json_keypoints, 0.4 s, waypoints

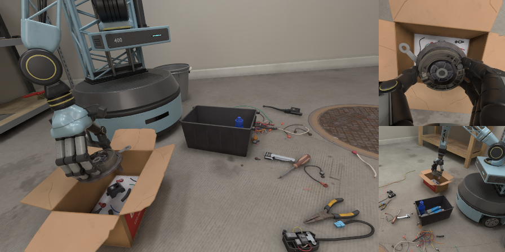R 540 -361 202, 12 13 -99, 69 -73 -1, 104, tips 0 -64 176, 30 51 178, 0 63 178, -30 55 178. Camera 1108 -442 532, -70 55 -45, 65 75 -9
{"arm": {"points": [525.9, -376.1, 320.7, 497.1, -316.0, 203.3, 582.2, -406.0, 201.7], "thumb": [0.0, -64.1, 176.2], "index": [30.3, 51.2, 177.9], "middle": [0.0, 63.1, 177.7], "ring": [-30.3, 55.3, 178.0]}}

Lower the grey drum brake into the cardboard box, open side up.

{"arm": {"points": [551.2, -371.2, 241.9, 527.7, -315.6, 124.8, 602.5, -394.6, 122.8], "thumb": [0.0, -36.6, 174.6], "index": [30.3, 39.7, 177.0], "middle": [0.0, 40.4, 176.9], "ring": [-30.3, 38.7, 177.0]}}
